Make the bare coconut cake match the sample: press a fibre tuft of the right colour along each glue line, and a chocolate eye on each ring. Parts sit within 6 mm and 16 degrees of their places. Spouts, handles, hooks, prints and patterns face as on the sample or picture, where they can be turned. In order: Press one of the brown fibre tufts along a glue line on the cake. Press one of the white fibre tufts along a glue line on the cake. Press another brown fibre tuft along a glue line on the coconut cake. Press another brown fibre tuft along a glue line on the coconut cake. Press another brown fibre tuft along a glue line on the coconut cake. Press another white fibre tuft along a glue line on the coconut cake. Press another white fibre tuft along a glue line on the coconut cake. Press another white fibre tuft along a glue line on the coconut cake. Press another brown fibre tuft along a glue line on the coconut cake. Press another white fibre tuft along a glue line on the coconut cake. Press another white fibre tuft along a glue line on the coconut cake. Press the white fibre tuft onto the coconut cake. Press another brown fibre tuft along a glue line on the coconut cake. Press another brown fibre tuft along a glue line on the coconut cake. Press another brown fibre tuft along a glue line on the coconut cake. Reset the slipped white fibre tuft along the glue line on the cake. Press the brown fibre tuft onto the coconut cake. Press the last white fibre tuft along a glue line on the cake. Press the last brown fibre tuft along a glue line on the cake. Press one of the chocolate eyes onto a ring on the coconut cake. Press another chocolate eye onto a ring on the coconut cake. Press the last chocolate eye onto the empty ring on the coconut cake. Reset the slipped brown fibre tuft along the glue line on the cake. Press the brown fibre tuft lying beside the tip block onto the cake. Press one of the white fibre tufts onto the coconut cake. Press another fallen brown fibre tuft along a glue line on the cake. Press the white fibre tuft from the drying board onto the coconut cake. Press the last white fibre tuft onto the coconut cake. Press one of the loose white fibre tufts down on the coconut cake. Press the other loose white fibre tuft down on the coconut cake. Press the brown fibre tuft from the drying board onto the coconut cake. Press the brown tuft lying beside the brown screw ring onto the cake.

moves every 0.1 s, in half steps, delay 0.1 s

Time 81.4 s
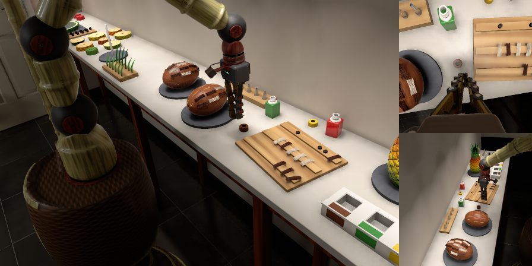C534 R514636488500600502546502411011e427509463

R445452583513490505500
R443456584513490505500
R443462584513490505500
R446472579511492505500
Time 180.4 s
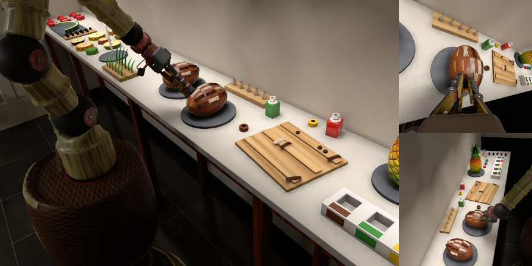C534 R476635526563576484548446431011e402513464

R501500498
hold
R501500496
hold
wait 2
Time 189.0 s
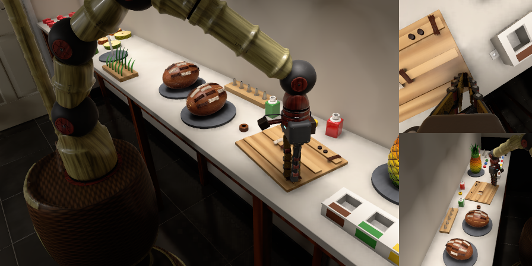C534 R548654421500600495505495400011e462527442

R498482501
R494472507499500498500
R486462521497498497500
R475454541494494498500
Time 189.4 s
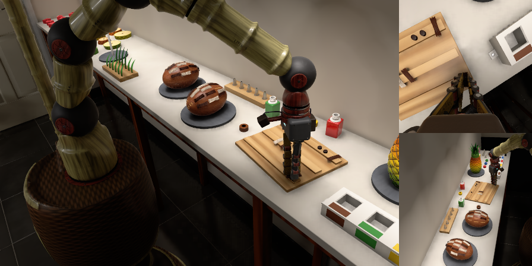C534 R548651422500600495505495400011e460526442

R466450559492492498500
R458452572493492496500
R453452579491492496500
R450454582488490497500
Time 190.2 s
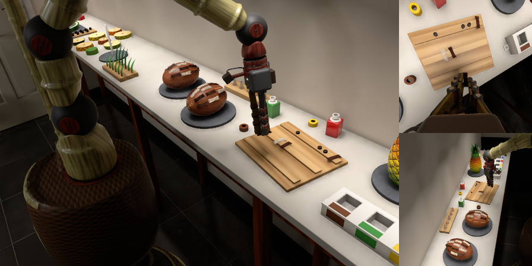C534 R530632454509597479518478404011e431511459

R447462585488488497500
R449466586486488496500
R451470586486488496500
R448472588486486496500
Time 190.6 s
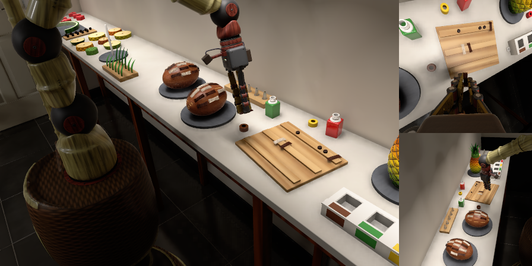C534 R519624473515594470526467409011e420508463

R446472587489486495500
R446476587489488495500
R446478587486488496500
R448484588486486496500
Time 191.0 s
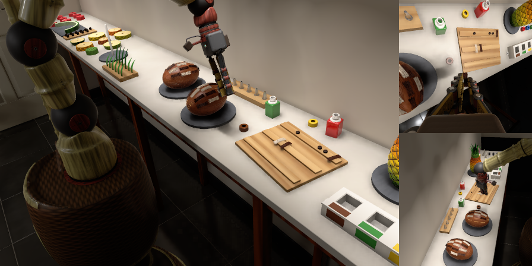C534 R509619490522590463532458415011e415507466

R448490588488488497500
R448494588488488497500
R448500590488488497500
R448508590490490497500
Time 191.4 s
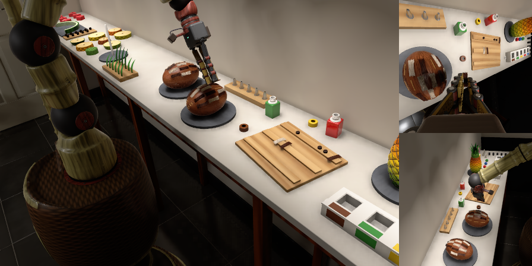C534 R498617510529585456538448424011e414508472

R448518588490490497500
R452530581490490497500
R460542568492492498500
R470546550496494499500
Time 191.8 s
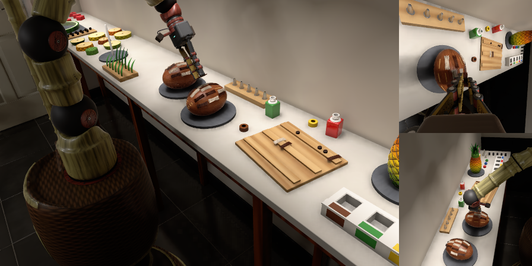C534 R485622532537579451543439433011e416513488

R484542529498496499500
R493530511498498499500
R498518499
R501508496
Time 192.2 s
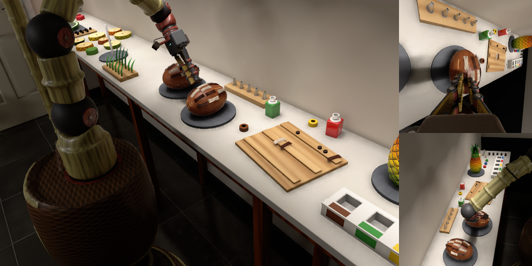C534 R482630538539577450544437436011e418516495

hold
hold
hold
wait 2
R500496494
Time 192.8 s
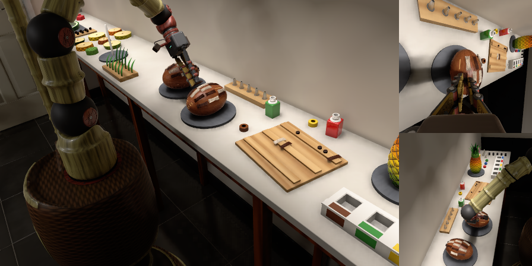C534 R483631538538578450544437436011e418516495

hold
R502498494
hold
hold
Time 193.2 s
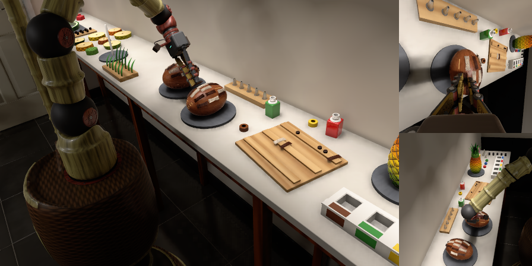C534 R483631537538578450544437436011e418516494

R499496498500498500500
R498502491
R501508488502498501500
R503508488
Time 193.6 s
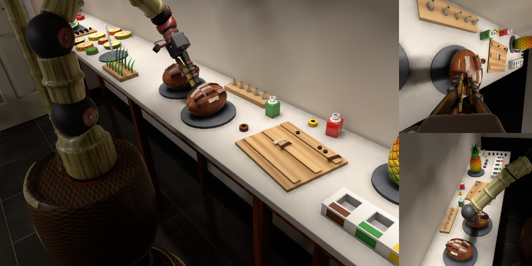C534 R483632536539578451544437436011e418516494

R502504492
hold
hold
R501500496
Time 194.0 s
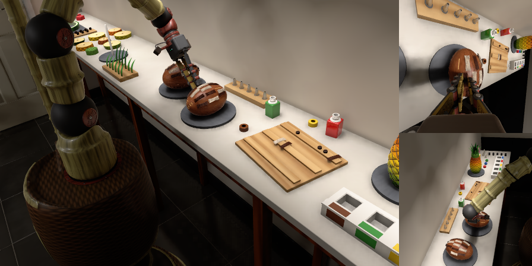C534 R484633535539578451545438436011e418516494

hold
hold
hold
R501500496500500500507
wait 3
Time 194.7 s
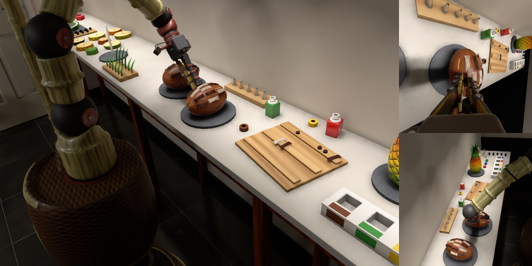C534 R484633535539578451545438436011e418516494

hold
hold
hold
R499498498
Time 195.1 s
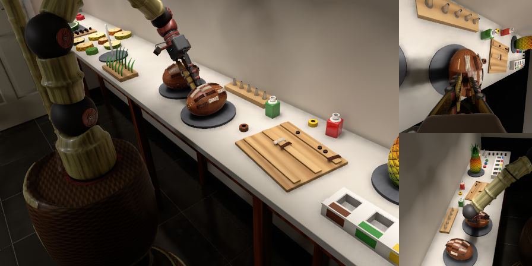C534 R484633535539578451545438436018e418516494

R499496498
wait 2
R493488502
R490478506
R498464501502500501500
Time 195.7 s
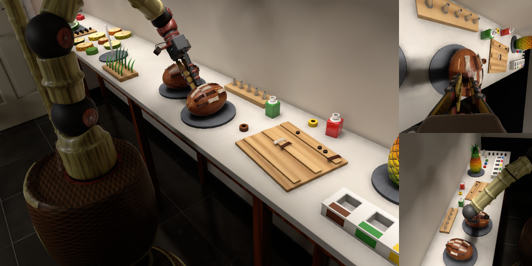C534 R483632536539578451545438436018e417516493

R511454490503502503504
R528448470505504503500
R545450454507504504500
R559456441507504504500
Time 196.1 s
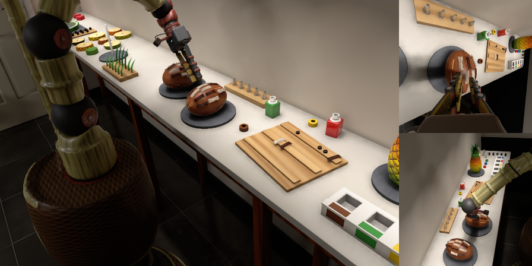C534 R486624534537580453545440434018e417513488

R567466435507504504500
R570478431509506504500
R573486428509506504500
R573492428509506504500
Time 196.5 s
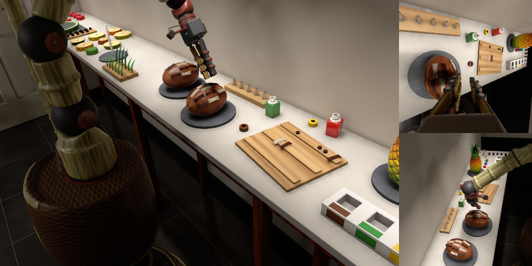C534 R502617519531585458545447428022e419509477

R573498428511506505500
R573504428511506505500
R571508426511506505500
R571514427511506505500
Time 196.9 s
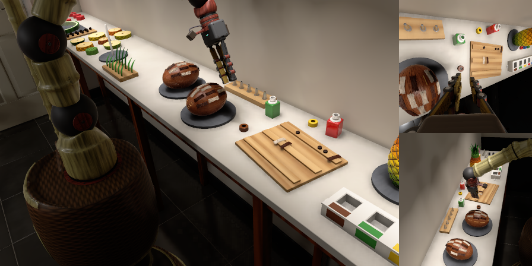C534 R518618503525590464543456421022e424510473

R573516428511506505500
R572518430511508505500
R570520429511508505500
R568524429513506505500
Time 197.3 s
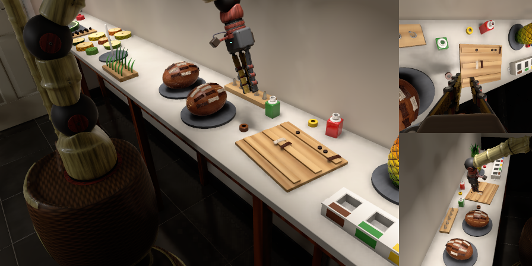C534 R533622488518594471541466415022e435512470

R568526429513506505500
R568528429511506505500
R570528431511506505500
R570530431511506505500
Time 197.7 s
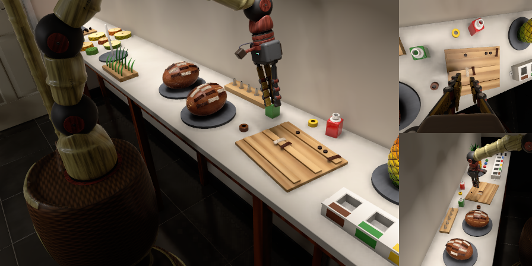C534 R549628473512597479538476411022e449517465

R568532431509506504500
R565534432509506504500
R565534434509506504500
R563536434510506503500
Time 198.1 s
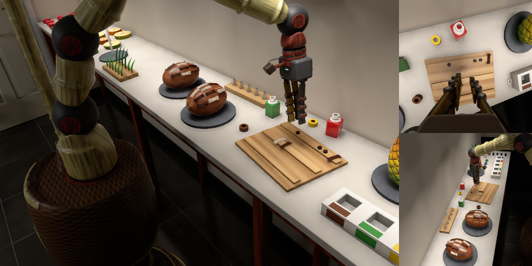C534 R562635459506599486535485408022e461524460

R562540436508506502500
R556538442506504502500
R548536452506504502500
R534528465504502501500
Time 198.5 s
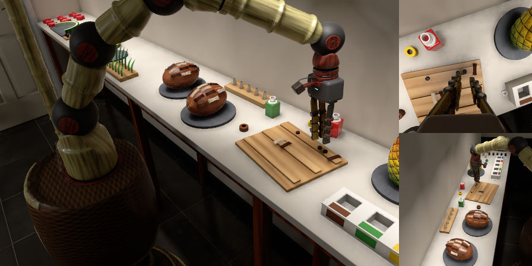C534 R577645444502600493531493405022e479538451

R520522480
R506512491501500498500
R499504498
hold
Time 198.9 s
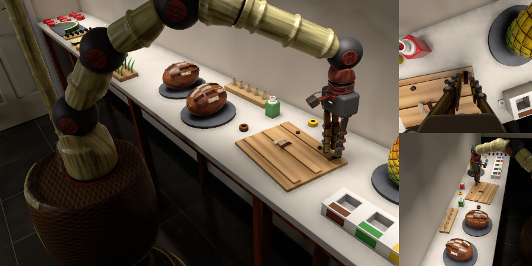C534 R582650440502600495530495405022e482542449

R498498501
hold
hold
hold
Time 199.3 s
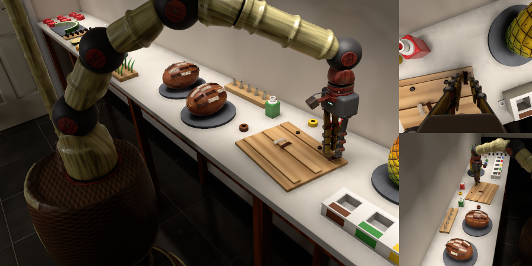C534 R582650440502600495530495405022e482542449

hold
hold
R495496505
hold
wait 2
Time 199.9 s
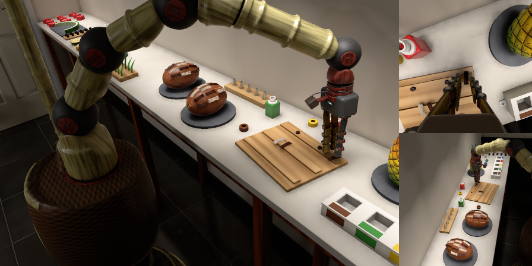C534 R581650440502600495530495405022e482542450

R498506501
R498516501500502500500
R496516501
R496508501
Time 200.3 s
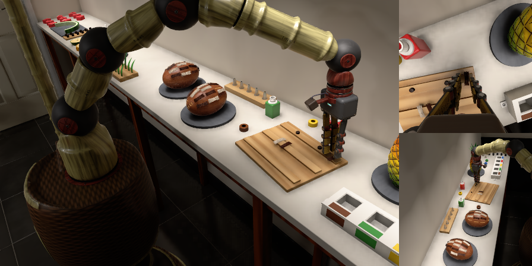C534 R581653440502600495530495405022e483543449

R498500501
R498498501
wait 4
R498498499
hold
hold
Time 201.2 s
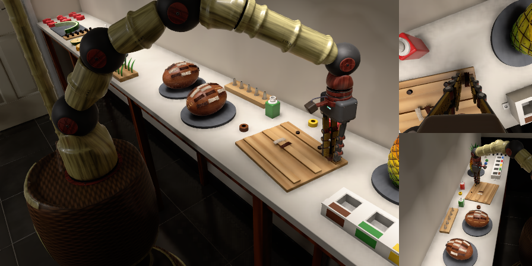C534 R581654440502600495530495405022e483544449

R498498499500500500487
hold
hold
hold
hold
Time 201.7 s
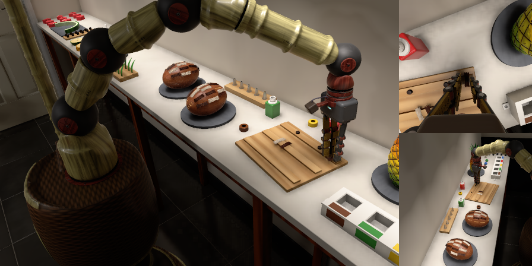C534 R581654440501600495530495405022e483544449

hold
hold
hold
R496490501
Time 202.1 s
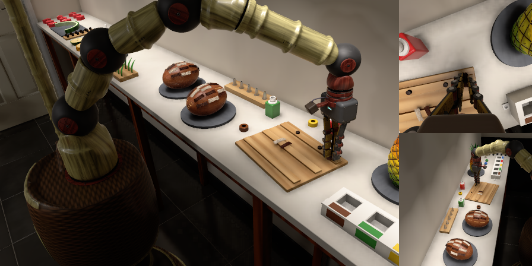C534 R581654440501600495530495405011e483544449

R498482501500500500497
R491470510498500499500
R479460524494500498500
R465452540490498497500
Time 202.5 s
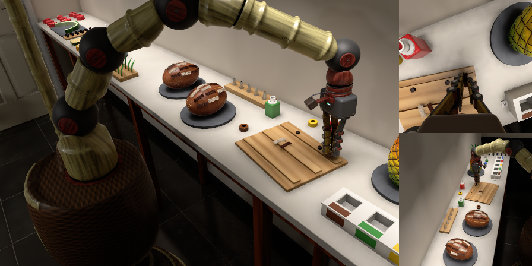C534 R580649442502600493530493405011e480540451

R452448556488498499500
R445448566488500499500
R442450572486500498500
R440452573484498500500
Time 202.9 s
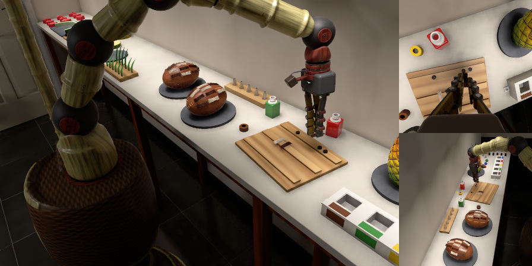C534 R570640454504599485530485406011e472532457

R439452577482498499500
R439454577480498499500
R439456577480498499500
R438458579480498499500
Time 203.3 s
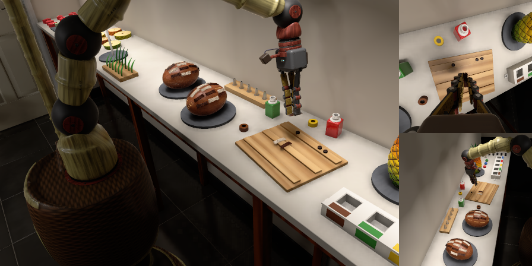C534 R556629473506595469532469410011e457522470

R436460578480498497500
R436462578480498497500
R437466576480498499500
R437470576478498498500
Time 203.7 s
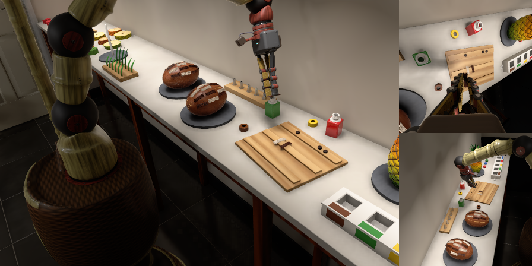C534 R542621490509589455532454417011e448519479

R434472578478498498500
R434476580480500499500
R434480578480500499500
R434486578478498498500
